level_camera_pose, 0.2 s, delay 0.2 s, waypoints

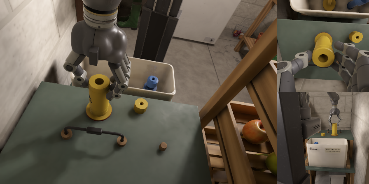R -43 356 312, -1 100 0, 100 1 -6, 53, tips 0 -38 176, 30 35 178, 0 38 178, -30 34 178. Camera 1392, 13 76 63, 98 -17 0
R489589328499600500600501494053t500500500i500500500m500500500r500500500

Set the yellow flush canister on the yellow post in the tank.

R490588329499600500600501494036t500512497i500493499m500490498r500493499
